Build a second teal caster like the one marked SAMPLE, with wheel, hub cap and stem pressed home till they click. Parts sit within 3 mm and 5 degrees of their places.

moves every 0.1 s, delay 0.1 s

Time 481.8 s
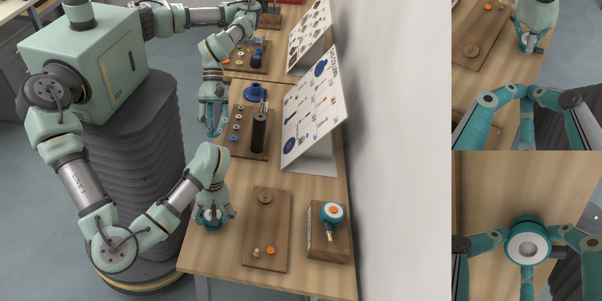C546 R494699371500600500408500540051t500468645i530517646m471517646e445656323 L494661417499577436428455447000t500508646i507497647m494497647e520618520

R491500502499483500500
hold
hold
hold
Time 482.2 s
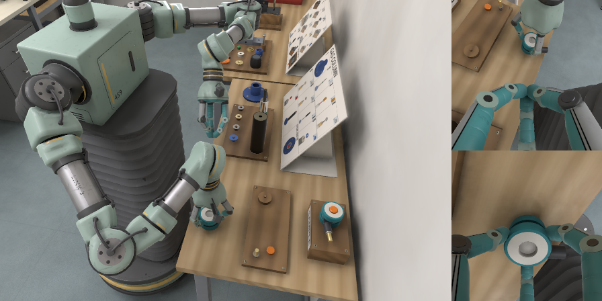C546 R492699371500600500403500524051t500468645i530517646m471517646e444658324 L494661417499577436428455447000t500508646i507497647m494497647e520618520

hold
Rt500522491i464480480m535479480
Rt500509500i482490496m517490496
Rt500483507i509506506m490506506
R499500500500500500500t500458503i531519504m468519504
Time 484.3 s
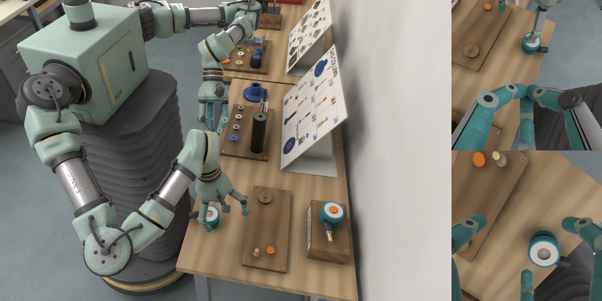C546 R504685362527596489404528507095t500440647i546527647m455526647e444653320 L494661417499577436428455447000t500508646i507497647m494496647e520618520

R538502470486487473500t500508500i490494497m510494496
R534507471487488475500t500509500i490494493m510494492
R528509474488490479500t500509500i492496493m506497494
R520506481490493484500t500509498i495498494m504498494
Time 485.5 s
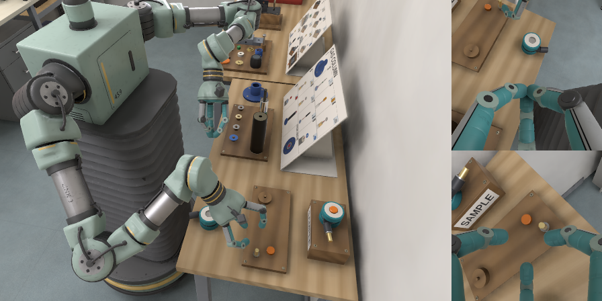C546 R520687351560577481420558484044t500468637i525515635m475514635e431669326 L494661417499577436428455447000t500508646i507497647m494496647e520618520

R504502499502500506500t500507496i497498498m503498498 Lt500496498
R509505498504500512500t500508498i497498500m510494494
R516508495507500519500t500497501i500500499m500500499e534485506
R520511494508500525500t500499498i497499499m501500500e544480509 Lt500496499
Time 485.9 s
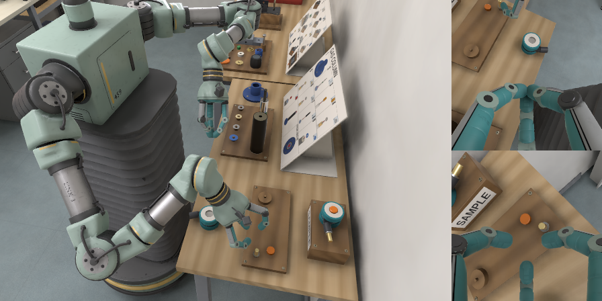C546 R522688350554582483416552485037t500473635i524514634m479512631e434668326 L494661417499577436428455447000t500508646i507497647m494496647e520618520

R523513493510499529500t500504497
R525514493510499531500
R525514493510500530500
R523513493510500528500
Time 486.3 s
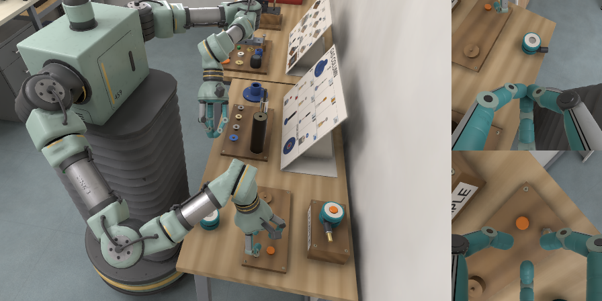C546 R529694348526596492404525489035t500475633i522513633m478513632e448661330 L494661417499577436428455447000t500508647i507497647m494496647e520618520

R517514495508500522500
R510515497506500516500
R504519498 Li495503497
R501520499
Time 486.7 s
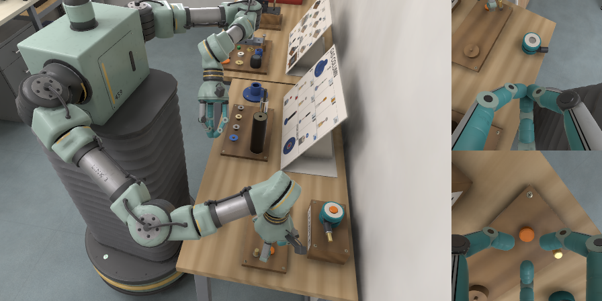C546 R534699347502600500401502490035t500475633i522513633m478513632e463653337 L494661417499577436428455447000t500508647i507497647m494496647e520618520

R500518500
R499514500t500503500i496497500m503498501
Rt500511500i491494500m509494501
Rt500504498i493496496m506496497
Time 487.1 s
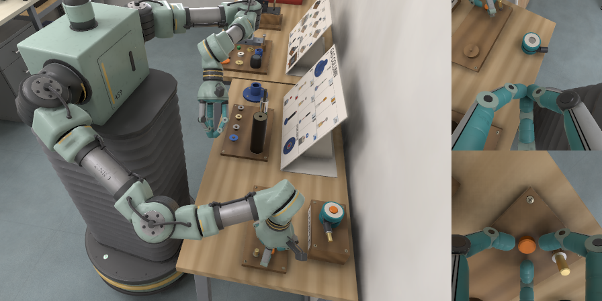C546 R534705347500600500401500490030t500477633i520512633m480512633e464654340 L494661417499577436428455447000t500508647i507496647m494496647e520618520

Rt500500499i498498499m502499499
R499499500t500499499i497498498m503498498
Rt500509496i488493493m513493493
Rt500516490i480488483m521488483
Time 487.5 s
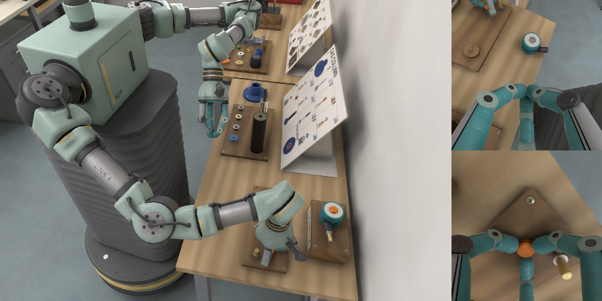C546 R534706346500600500401500490019t500481631i514508631m486508631e464655341 L494661417499577436428455447000t500508647i507496647m494496647e520618520

Ri481490485m519489485
Ri481489484m519489483
R498495501t500515490i480489483m520488483
R498490501t500515489m521488482
R499480500t500516489i479488482m521488481
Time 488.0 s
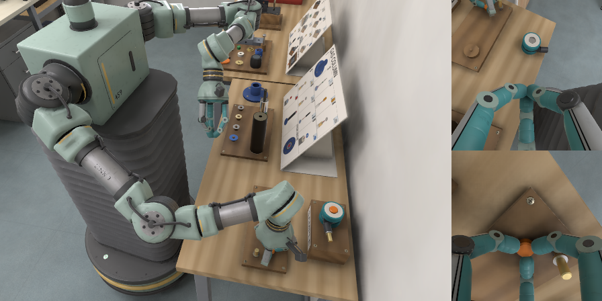C546 R534706347500600500401500490017t500482631i513507631m486508631e464655341 L494661417499577436428455447000t500508647i507496647m494496647e520618520

R498471501
R494466503t500517488i478488480m522487480
R486465508
R473472516
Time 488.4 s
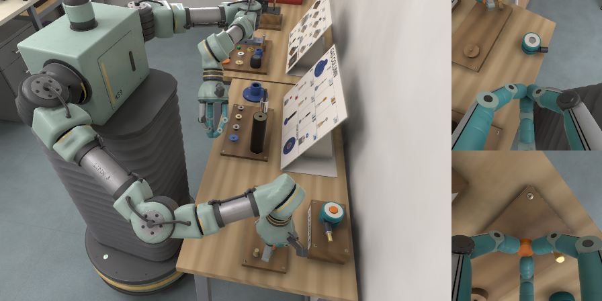C546 R534699347500600500401500490017t500482632i513507631m486508631e464652338 L494661417499577436428455447000t500508647i507496647m494496647e520618520

R459480524t500516489i479488481m521487481
R449487530t500515489m521488481e474501474
R442493533i480489482m520488482e473501475
R440498535e473502478
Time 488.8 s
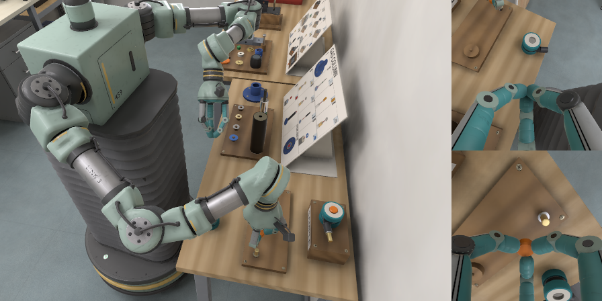C546 R524691353501600500401501490016t500482632i513507631m487508632e459650330 L494661417499577436428455447000t500508647i507496647m494496647e520618520

R440503536i480489483e475503482
R441507535e478505486
R444509534e480507489
R452509529
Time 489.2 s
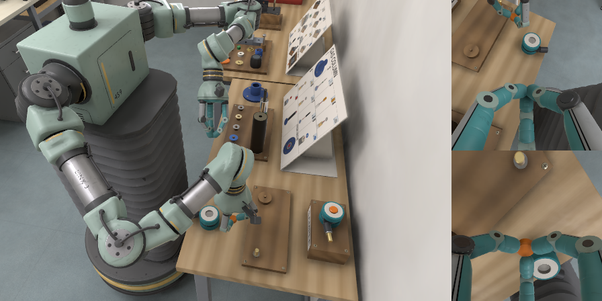C546 R506692363501600500401501490016t500482632i513507631m486508632e450650323 L494661417499577436428455447000t500508647i507496647m494496647e520618520

R462507523
R475504515t500514490i481490484m519489483
R486502508
hold
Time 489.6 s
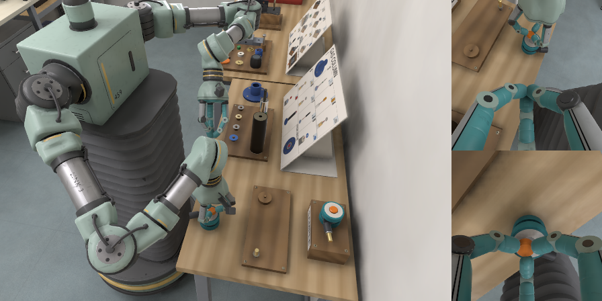C546 R492694371501600500401501490016t500482632i513507631m486508632e445652321 L494661417499577436428455447000t500508647i507496647m494496647e520618520

hold
R499499501500500501500
hold
hold
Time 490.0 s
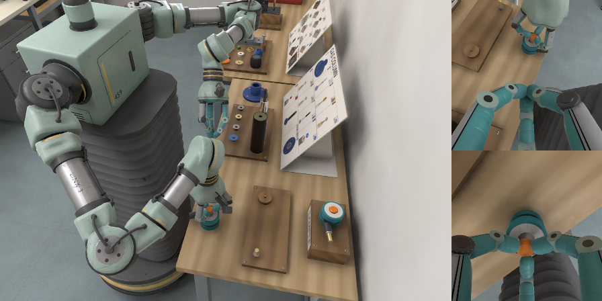C546 R491695371500600500401500490016t500482632i513507631m486508632e445652321 L494661417499577436428455447000t500508647i507496647m494496647e520618520

R499499500 Lt500496498
R499500500
R499501499
R499503499
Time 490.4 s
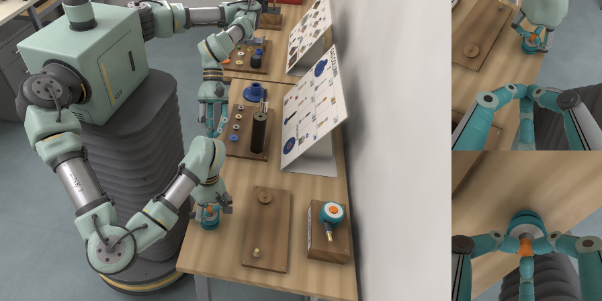C546 R491695371499600500401499490016t500482632i513507631m486508632e446652321 L494661417499577436428455447000t500508647i507496647m494496647e520618520

R499504499
R499505500
R499505500
R499506501
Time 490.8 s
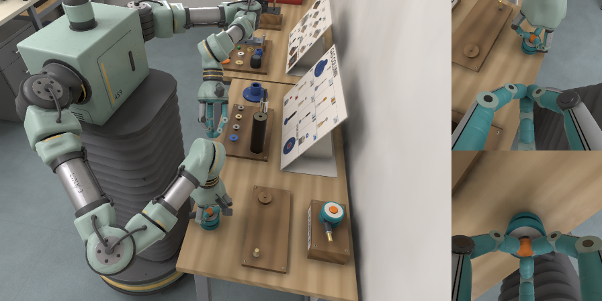C546 R491697371499600500400499490016t500482632i513507631m486508632e445653321 L494661417499577436428455447000t500508647i507496647m494496647e520618520

R499506501
R499506501
R499506500
R499506500
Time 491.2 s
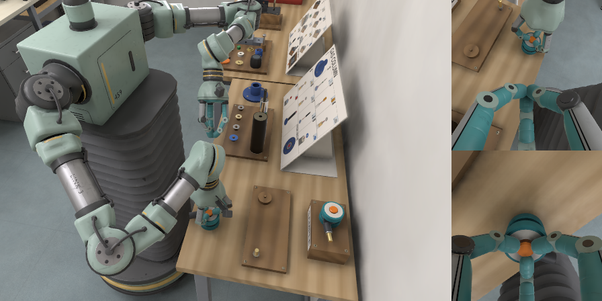C546 R491699371499600500401499490017t500482632i513507631m486508632e444655322 L494661417499577436428455447000t500508647i507496647m494496647e520618520

R499508500
R499509500500500500500t500515489i479489482m521488481
R500499500
R499499500
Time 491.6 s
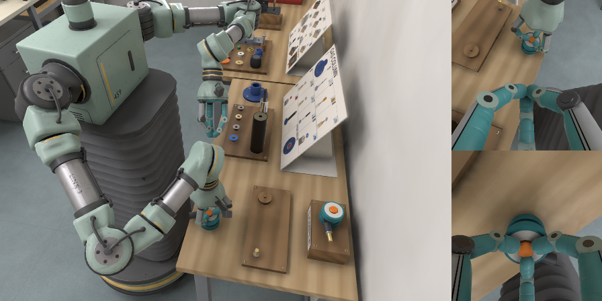C546 R491699371500600500401500490017t500482631i513508631m486508631e444656322 L493661417499577436428455447000t500508647i507496647m494496647e520618520

hold
hold
Rt500516489i479488481
hold
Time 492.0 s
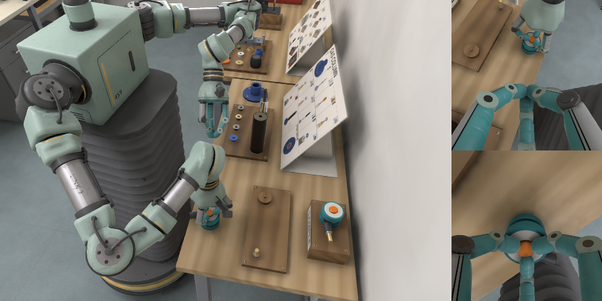C546 R491699371500600500401500490017t500482631i513508631m487508631e444655322 L494662417499577436428455447000t500508647i507496647m494496647e520618520

Rt500514490i482489484m519489484
Rt500506496i491495494m509495494
Rt500499500i500500501m500500501
Rt500498500i501501500m498501500
Rt500497500i503502500m497502500
Rt500496500i504503500m496503500
R499499501t500494501i507504501m494504501
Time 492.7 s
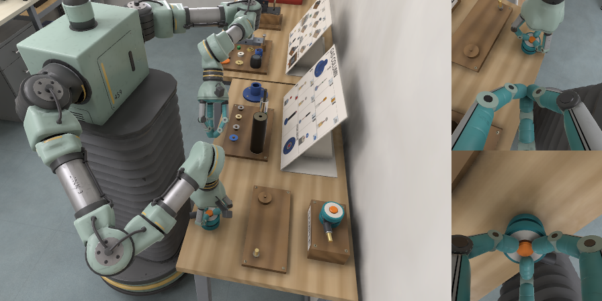C546 R491699371500600500401500490020t500480631i514508631m485509631e444655322 L494661417499577436428455447000t500508647i507496647m494496647e520618520

Rt500494501i507504501m493504501
Rt500495502i507504502m493503502
Rt500496502i505503502m495503502
Ri504503502
